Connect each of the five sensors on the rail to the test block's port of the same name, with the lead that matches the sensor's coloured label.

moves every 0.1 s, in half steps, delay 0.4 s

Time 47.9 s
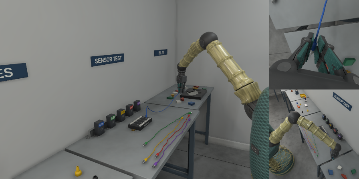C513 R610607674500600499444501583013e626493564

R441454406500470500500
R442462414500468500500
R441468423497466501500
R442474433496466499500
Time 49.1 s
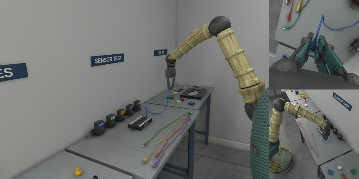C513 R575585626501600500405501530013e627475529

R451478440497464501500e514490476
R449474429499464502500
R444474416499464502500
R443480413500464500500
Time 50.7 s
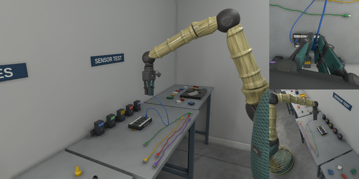C513 R525578554500600500430501429013e623471501

R440548428499488502500
R433550435
R426554449
R422558466
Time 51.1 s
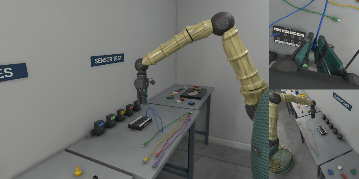C513 R512588536500600501446501416013e615475498

R419562488
R417562508
R419560527
R421558541
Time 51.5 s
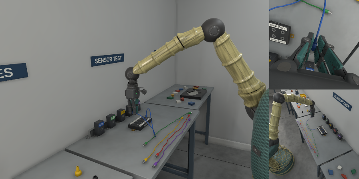C513 R497599523500600500449501414013e601483494

R423560545
R426562544
R433560541
R442554535
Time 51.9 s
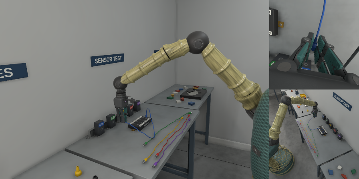C513 R479613526501600500449500414013e584497497

R456542528
R471530521
R484516513
R494506505
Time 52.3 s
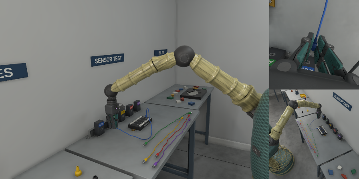C513 R463626535501600500449500414013e570514505

hold
hold
hold
hold
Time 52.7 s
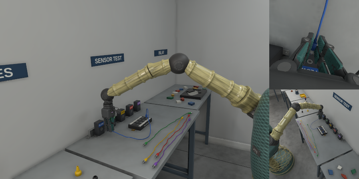C513 R458632539500600500449500414013e564524508

R500500500
R501500503
hold
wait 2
R487502498
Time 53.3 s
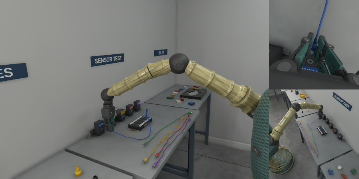C513 R458632539500600500449500414013e564524508

R476504500
R473506504
R481502506
R487498505
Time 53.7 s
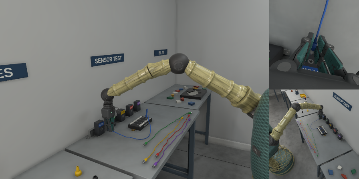C513 R458632539500600500449500414013e564524509

R488496507
R489500505
R488502507
R488500507
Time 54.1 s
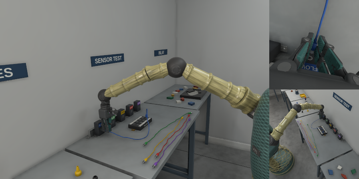C513 R453634540500600500449500414013e561530510

R488500507
R487500508
R484500509
R482500509
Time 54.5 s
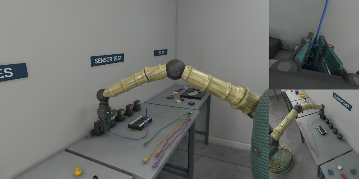C513 R450633541500600500449500414013e559533511

R483500510
hold
hold
R496502502
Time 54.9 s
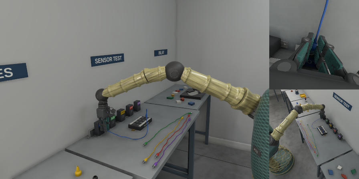C513 R449633542501600499448500414013e558536512

R504502498
hold
R504500498
hold
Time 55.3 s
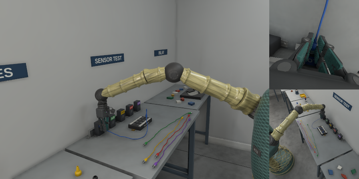C513 R448633542501600499448500414013e557537512

hold
R504500498501500498514
hold
hold
hold
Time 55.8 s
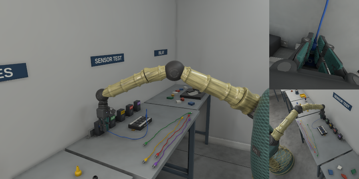C513 R449633542499600500449500414013e559534512

hold
hold
R505466496
R512430496
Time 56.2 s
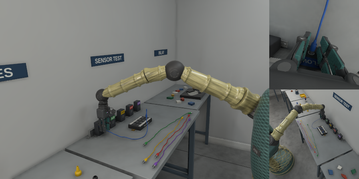C513 R449633542500600501449500414027e559534511

R527406496499506502500
R542406499500512500503
R558416508500518500500e548420482
R574430516498522499504e556418482
R588448524498524499500e561420489
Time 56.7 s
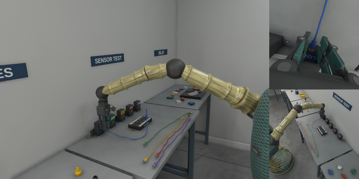C513 R450626542500600501449500414027e561530511

R598464531501526498500
R601484533499528497500
R602496536499528497504
R603502537499528497500
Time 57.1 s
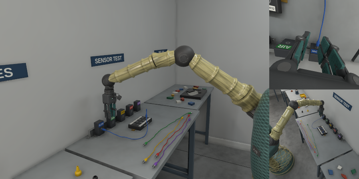C513 R462608543499600500438499421031e572512507

R603502537500530500500
R602502536500530500500
R602504536499530497505
R602504536499532497500
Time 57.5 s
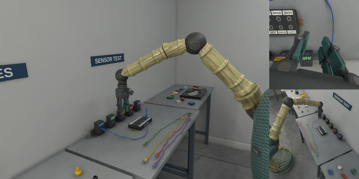C513 R484603550499600500423500436035e586496505

R602504536501532498500
R603502537501532498500
R602502536499532497504
R602504536498532499500
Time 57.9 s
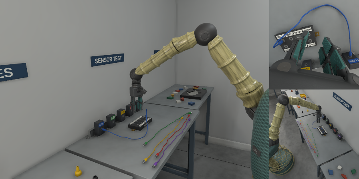C513 R507604558499600500411499455041e598486504

R602504536500530500500
R603502537501530498500
R602502536501532498505
R599504536501530498500
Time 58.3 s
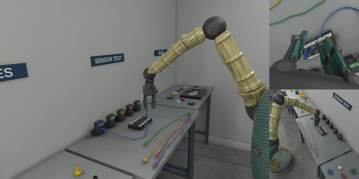C513 R530605565500600500402500478044e608479502

R602504536499530497500
R602504536499530497500
R602508536501528498504
R600514537501528498500
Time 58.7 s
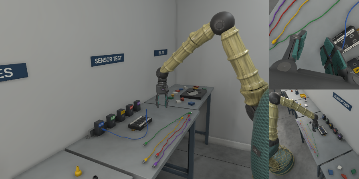C513 R553605573499600500400499502050e618474502

R599522536500526500500
R594536533500524500500
R589546532501524498500
R574556526501522498500
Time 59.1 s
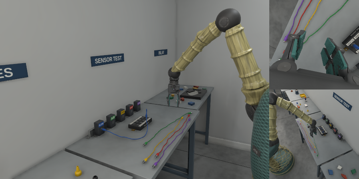C513 R575607580500600500403500524053e625471502

R556562521501518498503
R539556514501512498500
R523542509501506498500
R513524502
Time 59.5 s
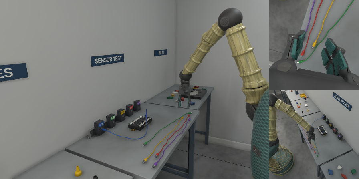C513 R597614587499600500410499543053e630470510

R504508501
R500500500
R500500500
hold
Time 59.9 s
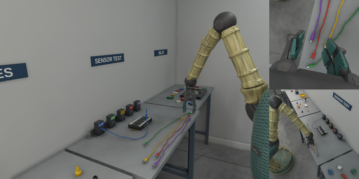C513 R606626591499600500414500551056e628472520

hold
R499516494500502500474
R497536491500502500467
R498546492
R499544494
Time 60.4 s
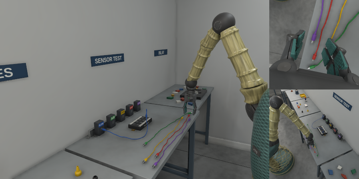C513 R607627591500600500414500551056e628473521

R501534496
R499524497
R500516500
R500510500
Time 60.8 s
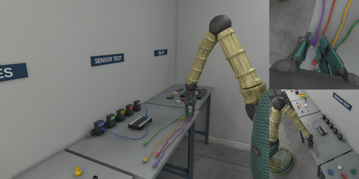C513 R606635589500600500415500552023e625475526

hold
hold
R501498498500500500477
hold
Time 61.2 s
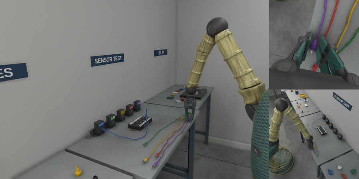C513 R606640589500600500415500552023e623477531

hold
hold
hold
hold
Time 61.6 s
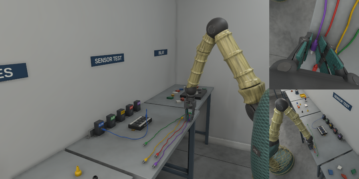C513 R606640589500600500415500552014e623477532

hold
R496466492
R487434487500498500500
R473412486500492500500
R456410494500488500500
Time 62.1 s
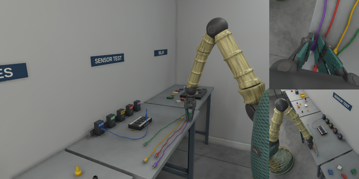C513 R606640589500600500415500552013e623477532

R433426510498486499500
R416446520498484499500
R405468529500482500500
R400488536502484501500
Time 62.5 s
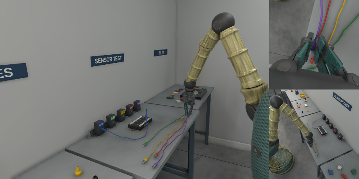C513 R602626587500600500413500549013e626473520

R402508540501484503500
R408526542499482502500
R420550542500484500500
R437570539502486501500
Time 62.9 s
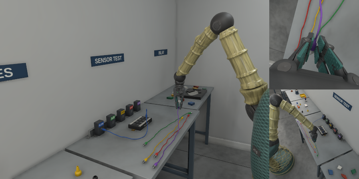C513 R583616592501600500407501538013e621474513

R462580530501488503500
R487576523501492503500
R499558516
R500540507502498501500
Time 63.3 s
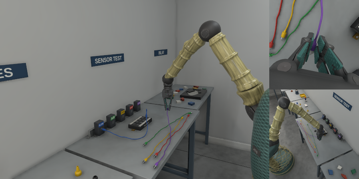C513 R564623602502600499404502526013e610482523

R502522501
R503510499502500501510
hold
hold
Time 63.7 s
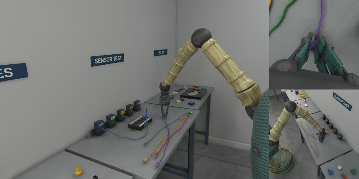C513 R561638607500600500402501521013e603491536

hold
hold
hold
hold
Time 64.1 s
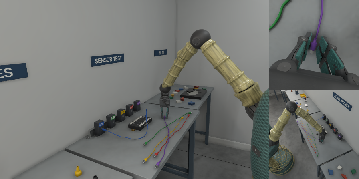C513 R561640607500600500402500521023e602492537

hold
hold
hold
hold
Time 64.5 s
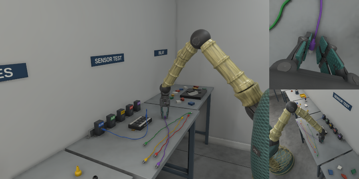C513 R561640607500600500402500521023e602492537

hold
hold
hold
hold
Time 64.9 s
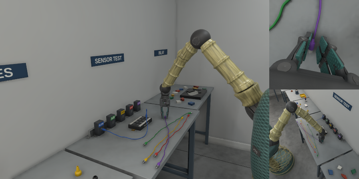C513 R561640607500600500402500521023e602492537

hold
hold
hold
hold
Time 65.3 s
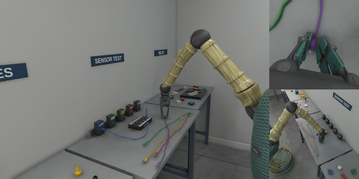C513 R561640607500600500402500521023e602492537

hold
hold
hold
hold
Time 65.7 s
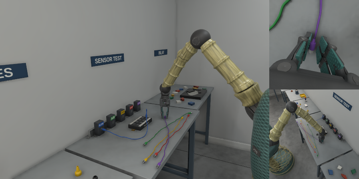C513 R561640607500600500402500521023e602492537

hold
hold
hold
hold
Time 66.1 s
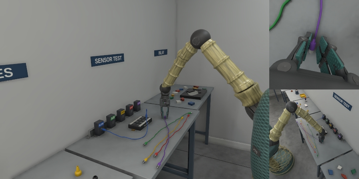C513 R561640607500600500402500521023e602492537

hold
hold
R497466493
R495430487
R492406473500500500503
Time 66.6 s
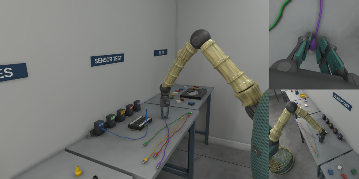C513 R561640607500600500402500521023e602492537

R489402459498500499504
R486412439494502501500
R483430423489504502500
R481448407481504504500
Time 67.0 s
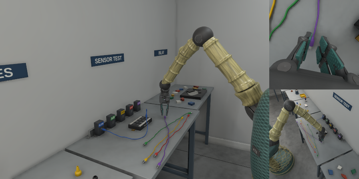C513 R560631605500600500402500521023e604489533

R480464399477504506505
R480484394475504505500
R479494389472506505500
R479500386471506507503
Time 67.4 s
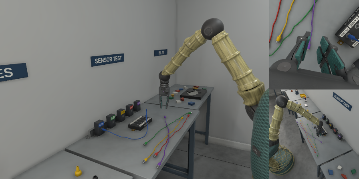C513 R557613591499600495403500523027e611480518

R480504387470506508506
R481504390470506508500
R480504387469508510503
R480504387469508510500
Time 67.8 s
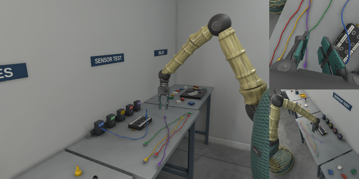C513 R552609567494597477404500527035e619475514

R480502387469508510500
R479502389468506512500e519504550
R479502389468506512505e516508557
R480502387468508512500
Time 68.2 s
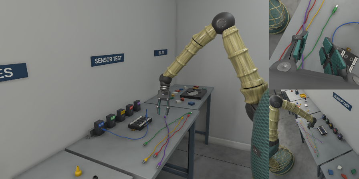C513 R547610543485589457405500532041e625473518

R479502389469508513503
R480504392470508511500
R481504390470508511500e490538585
R481506390472506512500e481550591
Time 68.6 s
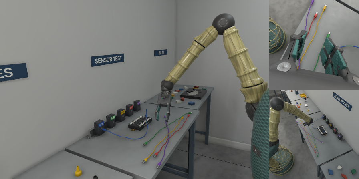C513 R542610518476576440407500537046e630473527

R481512390474506514504e467566601
R480522392475506512500e452586605
R481528397476506510500e437600600
R485538409479506510500e425600574
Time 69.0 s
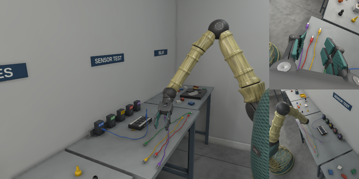C513 R538610494466559427409500542050e630479543

R487544423482506509500e417588540
R491544443488504507500
R494540462492502504503
R498524482
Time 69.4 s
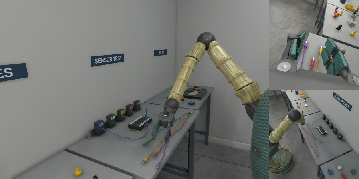C513 R533615471459543419411500546054e620495562

R499510494
hold
hold
R501500498
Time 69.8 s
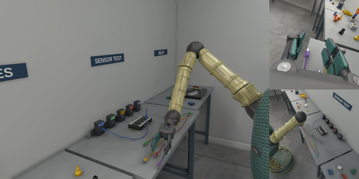C513 R531624460455534418412500548057e605509566

hold
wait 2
R500518490500496500477
R500536483500492500471
R497544483500490500500
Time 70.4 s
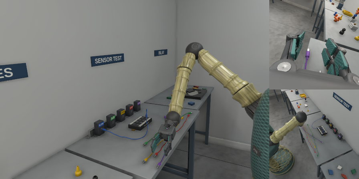C513 R531624459455534417412500548057e603510566

R498544489500492500500
R502536494
R501526498
R501516498
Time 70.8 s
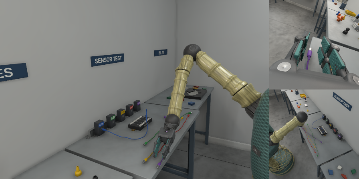C513 R531630457458534416410500545027e599513565

R501510498
hold
hold
R500498500502500501472
